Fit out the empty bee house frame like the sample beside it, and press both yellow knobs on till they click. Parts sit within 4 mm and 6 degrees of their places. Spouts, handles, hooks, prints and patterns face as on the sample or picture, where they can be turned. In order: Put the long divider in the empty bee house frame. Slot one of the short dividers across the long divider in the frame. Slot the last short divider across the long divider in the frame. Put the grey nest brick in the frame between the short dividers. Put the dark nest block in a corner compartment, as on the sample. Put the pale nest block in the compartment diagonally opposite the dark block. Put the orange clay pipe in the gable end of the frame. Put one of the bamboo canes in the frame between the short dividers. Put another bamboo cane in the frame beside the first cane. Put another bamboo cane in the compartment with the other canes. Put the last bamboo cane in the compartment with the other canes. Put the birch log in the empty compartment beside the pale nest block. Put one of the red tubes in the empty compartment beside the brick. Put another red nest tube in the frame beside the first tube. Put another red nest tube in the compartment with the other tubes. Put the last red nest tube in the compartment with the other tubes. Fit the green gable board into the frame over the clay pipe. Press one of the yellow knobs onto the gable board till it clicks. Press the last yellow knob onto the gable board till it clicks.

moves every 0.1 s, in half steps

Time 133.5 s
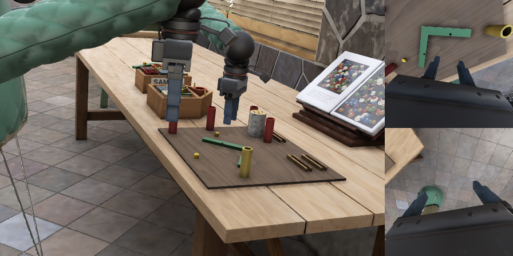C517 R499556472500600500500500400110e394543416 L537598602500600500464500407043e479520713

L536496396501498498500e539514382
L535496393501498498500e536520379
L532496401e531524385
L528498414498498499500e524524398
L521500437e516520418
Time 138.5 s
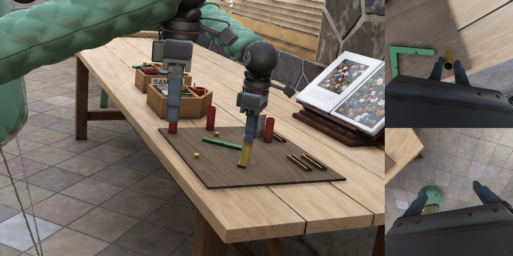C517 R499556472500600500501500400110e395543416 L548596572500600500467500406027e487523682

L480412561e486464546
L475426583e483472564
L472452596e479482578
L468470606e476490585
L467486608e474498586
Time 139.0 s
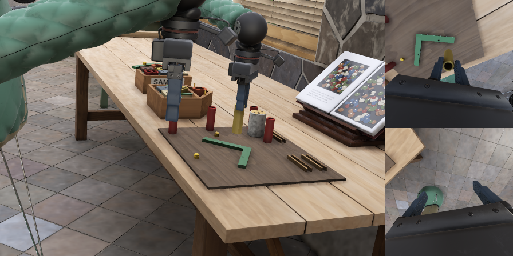C517 R499556472500600500500500400110e395543416 L541583595501600500467500406027e481514703

L467492609e470504589
L467496609e469508587
L467496609e466508585
L467498609e461510586
L467498609500502500500e458512582
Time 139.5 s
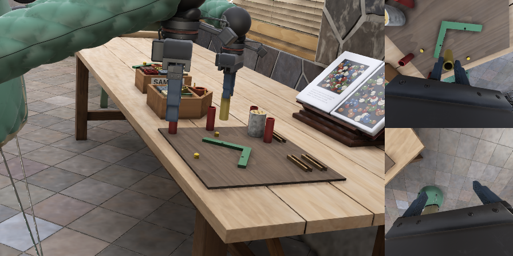C517 R499556472500600500500500400110e394543416 L533583623501600500467500406027e470514729

L467498608e457514580
L468498610e453516580
L468498612e449516579
L466498611e446518575
L466496611e442518574
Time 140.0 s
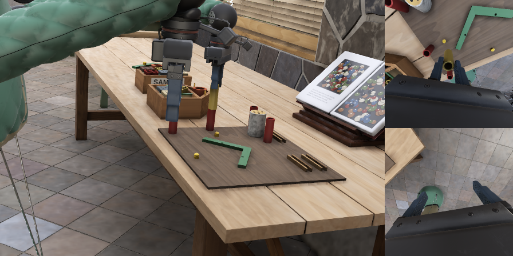C517 R499556472500600500500500400110e394543416 L525583650501600500466500406027e455516753

L466496611e439518570
L466498611e439522566
L467498609e435522564
L468498610e434526562
L467496609e431524558
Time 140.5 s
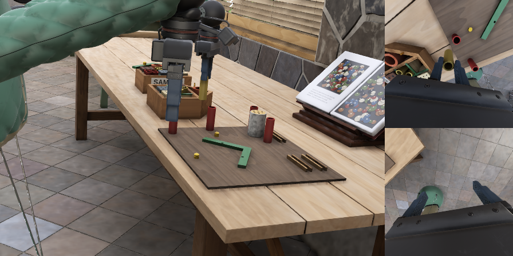C517 R499556472500600500500500400110e394543416 L517583679501600500466500406027e435521772

L466498611e431526554
L467498609e430528551
L468498610e429528547
L467496609e429526542
L468498601
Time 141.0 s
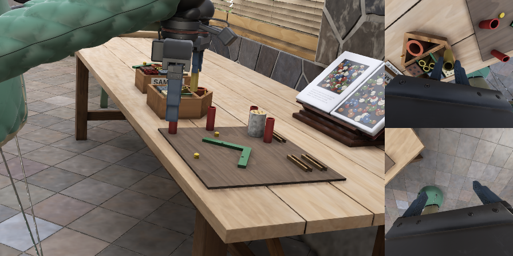C517 R499556472500600500500500400110e394544416 L509582706501600500466500406027e414528787

L469498598
L477500579
L483500558
L489502539
L492504525
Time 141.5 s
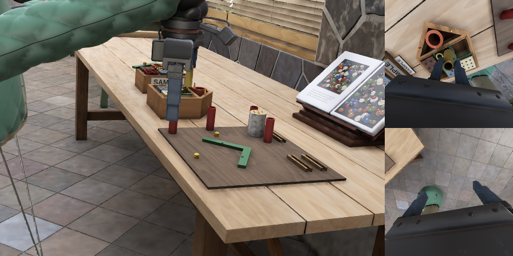C517 R499556472500600500500500400110e394543416 L504583723500600500466500406027e400535794

L495502513
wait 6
L498498499
hold
hold
hold
L497502501
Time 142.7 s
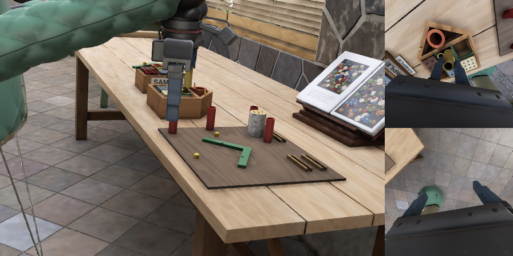C517 R499556472500600500500500400110e394543416 L504584724500600500466500406027e399535794

L497508501499502502500
L497512501
L497514501e510496496
L493512501
L490510503
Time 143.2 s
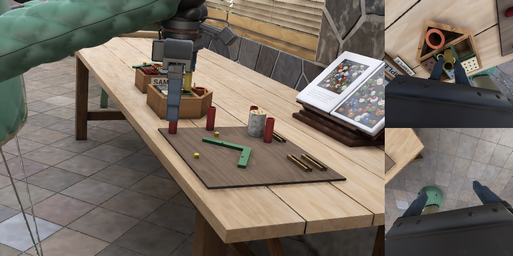C517 R499556472500600500500500400110e394544416 L504587724500600500465499406027e399536794

L492510503
L495512502
L497522501
L498534499
L501544498
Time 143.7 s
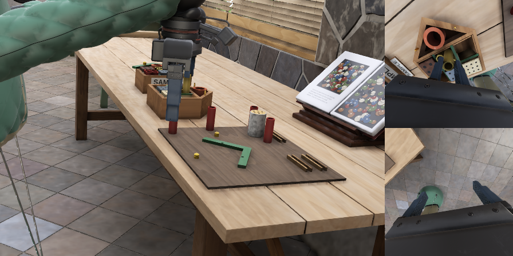C517 R499556472500600500500500400110e395544416 L503593724499600500465500406027e398538795

L501552498
L500552500
L500548500e515502495
L500532500
L500518500
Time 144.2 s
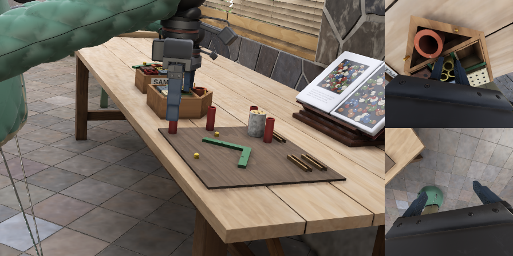C517 R499556472500600500500500400110e394543416 L504605724499600500465499406027e399540795

L497508501
hold
hold
L498498499500500500510
L498498499500500500504
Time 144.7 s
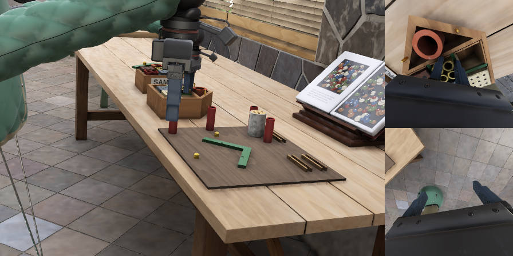C517 R499556472500600500500500400110e394543416 L504607724500600500465500406030e399540795

hold
hold
L497488501
L499470502
L510456491
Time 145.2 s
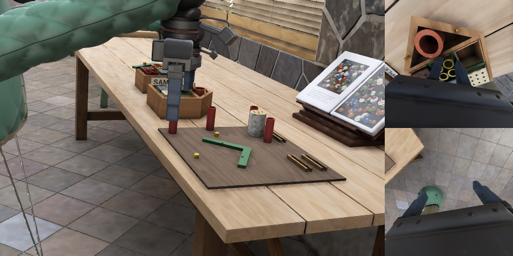C517 R499556472500600500500500400110e394543416 L504603724500600499465499406031e399540795

L526456474500504500500
L545468451500510500540
L565480436500514500540
L574490429500514500540e603466447
L578494424501516498525
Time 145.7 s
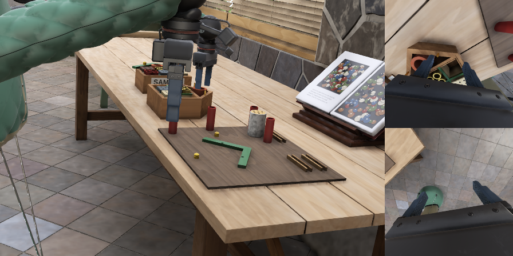C517 R499556472499600500500500400110e395543416 L519598709499600500456499410072e416533787

L576496423501516498500
L576498425501516498500
L576498423498516499500e600486428
L576498425498514499500
L578496424501514498500
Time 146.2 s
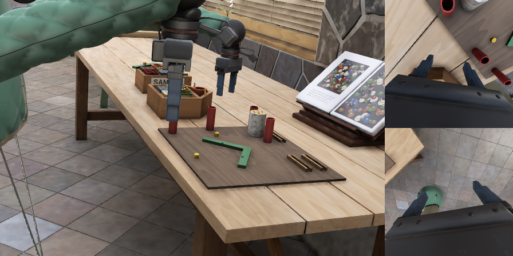C517 R499556472500600500500500400110e394543416 L539598689499600500444499417072e439528771

L578498426501516498500
L577496426499516497500e586500416
L577498426499516497500e583500411
L571498432501514498500e576502412
L560498442501512498500e564506422
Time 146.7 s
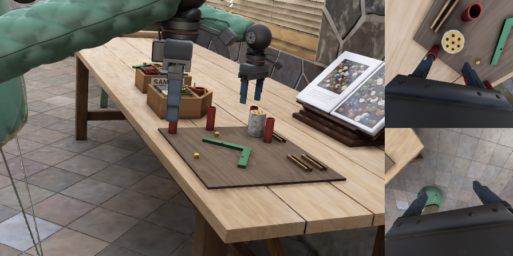C517 R499556472500600500500500400110e394543416 L559598670500600500434500425072e459527751

L545500458499510497500
L528502473
L514502486500502500500
hold
hold
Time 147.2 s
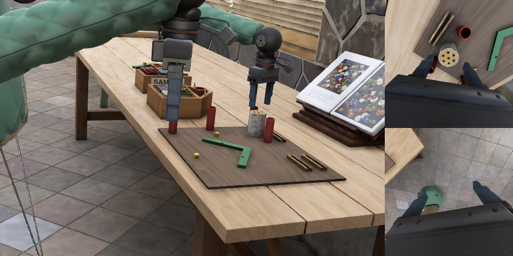C517 R499556472500600500500500400110e394543416 L565599665500600500431500428072e465528743

L497498501
hold
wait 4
L496496505
hold
hold
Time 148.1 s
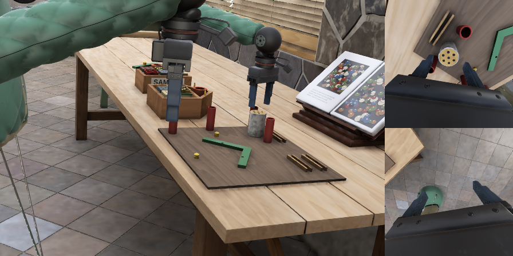C517 R499556472500600500500500400110e394543416 L565599665500600500431500428072e465528744

hold
L499510502
L499524502
L499534502500498500500
L497532501
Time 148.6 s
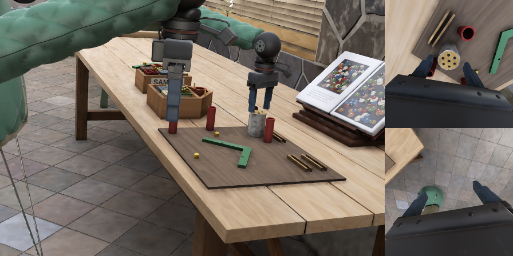C517 R499556472500600500500500400110e394543416 L565604665500600500431500427072e466530743

L497524501
L497514503
Le509506489
L497500501
hold
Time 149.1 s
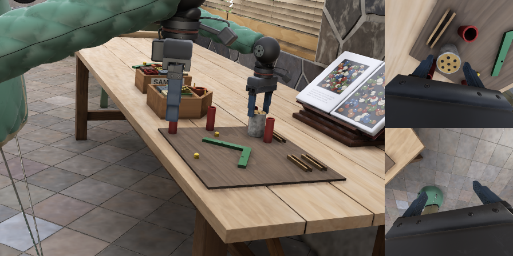C517 R499556472500600500500500400110e394543416 L565607665500600500432500427072e466532743

L497498501500500500460
L499498504500500500460
L499498504498500499460
L497498501498500499460
L497498501500500500490
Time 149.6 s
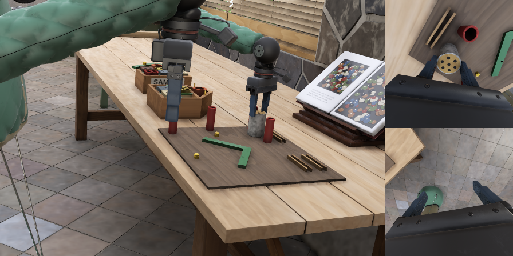C517 R499556472500600500500500400110e394543416 L565607665500600500432500427055e466532744

L497498501500500500490
L497498501500500500490
hold
hold
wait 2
L499474502
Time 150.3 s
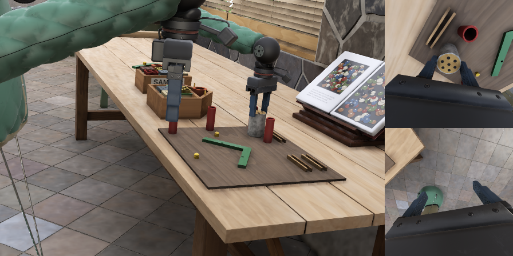C517 R499556472500600500500500400110e394543416 L565607665500600500431500427055e466532744

L497448503e504484489
L496414505e500466489
L488398508501498498500e493462497
L466400525501494498500e481466516
L442420543500492500500e463472539
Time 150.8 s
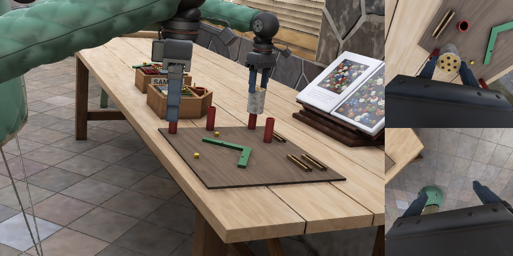C517 R499556472500600500501500400110e394543416 L560585668501600500433501425055e462523746

L423448562499490502500e449484557
L411466570499488502500e438494568
L406482572499486502500e432502572
L404492573500486500500e428508572
L404496573500486500500e427516570
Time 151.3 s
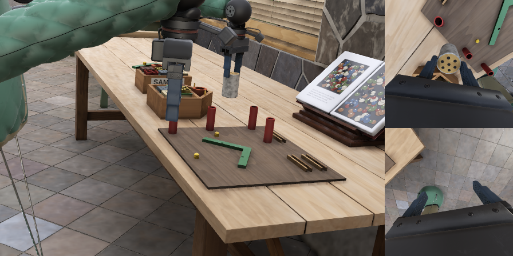C517 R499556472500600500500500400110e394543416 L538579685501600500442501418055e443520766

L404500573499486502500e423522568
L404498573499486502500e417522566
L404498573499486502500e415520561
L407500570500486500500
L412504568500486500500
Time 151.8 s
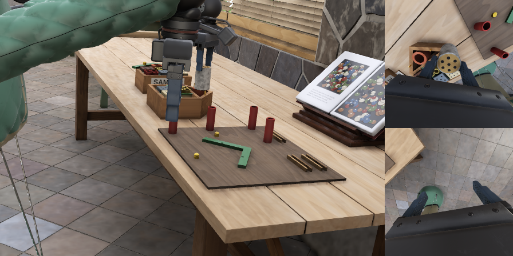C517 R499556472500600500500500400110e394543416 L514579703501600500453500412055e419526784

L428508555499490502500
L445512540499492502500
L466514525
L481516514502498501500
hold
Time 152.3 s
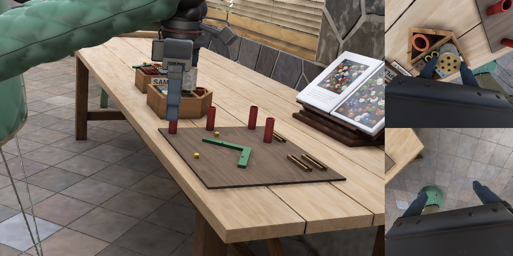C517 R499556472500600500500500400110e394543416 L504583711500600500457500410055e406532791

L497502503
L497498501
hold
hold
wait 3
L498496499
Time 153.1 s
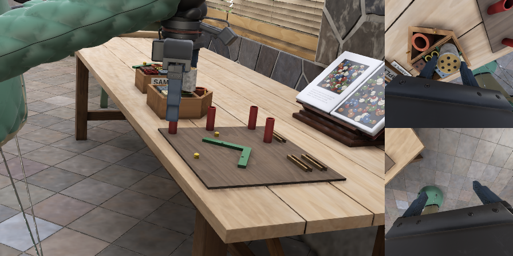C517 R499556472500600500500500400110e394543416 L503584711500600500457500410055e405532792

L499496497
hold
hold
hold
L497502503
L497510503499500502500
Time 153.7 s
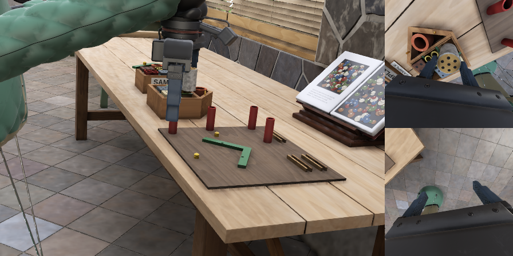C517 R499556472500600500500500400110e394543416 L504584711500600500457500410055e406532791

L497518503e510498496
L499524502
L499524502
L497528501
L497538501
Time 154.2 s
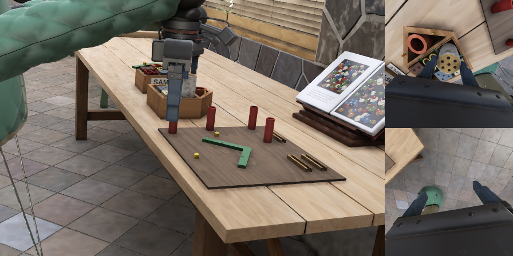C517 R499556472500600500500500400110e394543416 L504590711499600500457500410055e406533792

L497554501
L497562501
L497560501e515512495
L498544499e512506496
L498524499e513502494
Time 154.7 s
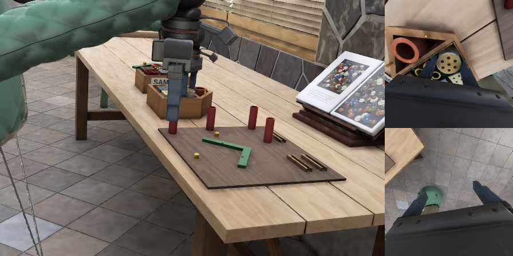C517 R499556472500600500500500400110e394543416 L503605711499600500457500410055e407537792

L497510501
hold
hold
hold
L499500502500500500510
L499500502500500500506
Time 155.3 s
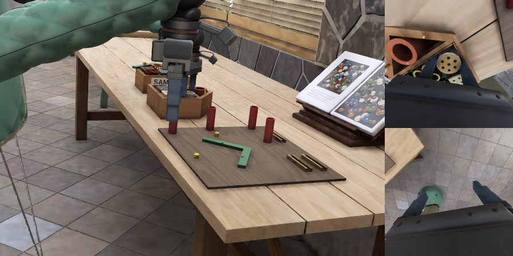C517 R499556472500600500500500400110e394544416 L503606711500600500457500410055e407537792

hold
hold
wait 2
L497494501
L498480499
L500464496500500500483
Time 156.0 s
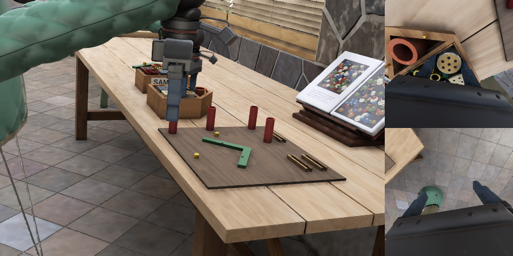C517 R499556472500600500500500400110e394544416 L503606711499600500457500410061e407537792

L507458481
L518462460
L531474435
L540484417e589466450
L544490406501498498500
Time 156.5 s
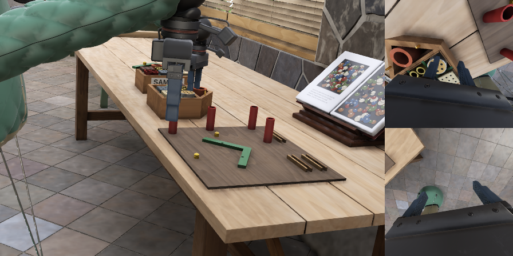C517 R499556472500600500500500400110e394544416 L510598699499600500457500410044e418532785

L543492405
L543498405
L541498409e590484433
L536500422e577486438
L529500438e559490450
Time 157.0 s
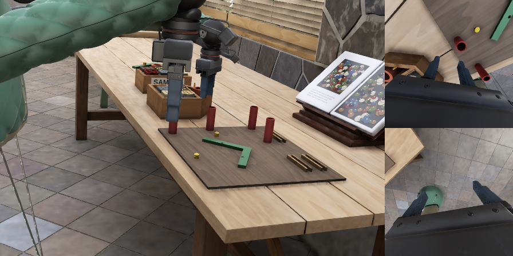C517 R499556472500600500501500400110e394543416 L521598675500600501458501409044e439526771

L519502458
L510502476
L504500491
hold
hold
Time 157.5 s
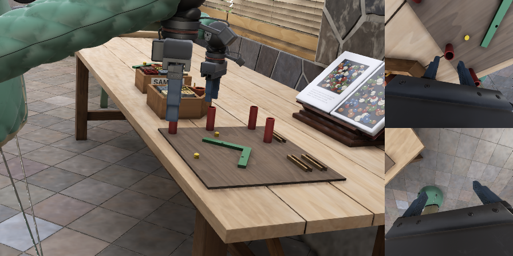C517 R499556472500600500500500400110e394543416 L524598669500600500458500409044e445525766

hold
hold
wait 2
L498498506
hold
hold
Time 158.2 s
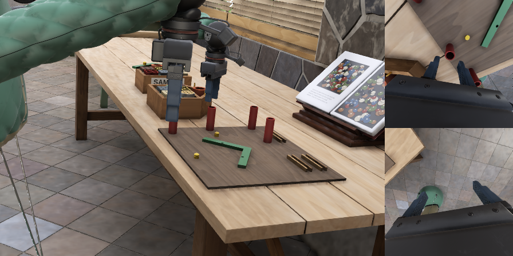C517 R499556472500600500500500400110e394543416 L524599669500600500458500409044e444526766

L497498501
hold
L497500501
L498510499
L498524499
L498532499
L497532501
